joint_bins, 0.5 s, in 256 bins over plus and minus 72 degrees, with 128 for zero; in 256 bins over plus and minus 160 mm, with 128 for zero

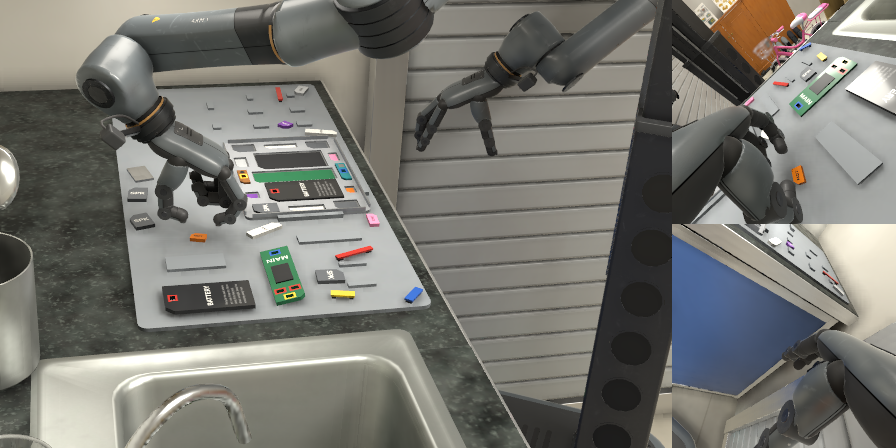R joints -40 35 -45 111 -45 -34 65, 231 -139 767, 0 0 -100, 98 17 0, 96, tips 17 -13 122, 29 106 123, 6 107 125, -18 107 121. L joints 28 52 -38 68 83 -105 -145, 445 418 849, 0 -1 -100, 91 41 0, 18, tips 17 -22 108, 26 -70 109, 6 -44 74, -13 -40 66. Torso joints 781. Camera -101 1579 1546, 26 -84 -48, -94 -32 5

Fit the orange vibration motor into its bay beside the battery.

128 128 128 128 128 128 128 255 128 128 128 128 128 128 128 128 128 128 128 128 130 125 126 122 127 129 125 41 128 125 128 128 130 128 128 128 128 128 128 128 128
